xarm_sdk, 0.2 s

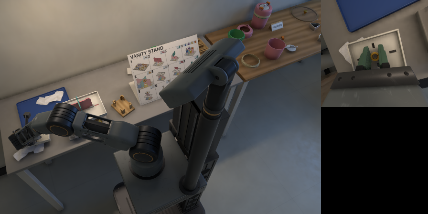R 502 -424 63, -12 -63 -77, -98 20 0, 21. Base. Camera 222 446 1219, -26 -53 -81, -90 43 1
arm.set_servo_cartesian([501.7, -424.0, 62.8, -179.8, -39.6, -101.5])
arm.set_gripper_position(190)
base.move(0.0, 0.0, 0.0)

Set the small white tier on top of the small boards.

arm.set_servo_cartesian([501.7, -424.1, 69.7, -179.9, -39.6, -101.5])
arm.set_gripper_position(3)
base.move(0.1, 0.0, 0.0)
